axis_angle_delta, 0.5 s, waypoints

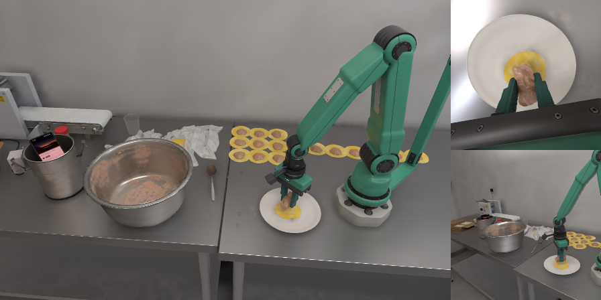R 147 204 53, 0 0 -100, 100 5 0, 27. Camera -291 827 822, 61 -50 -61, -64 -77 -1

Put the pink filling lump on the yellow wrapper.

position: -0.1 0.1 -1.9; rotation: -0.15 0.74 -0.65 0.1; gripper: 2.7
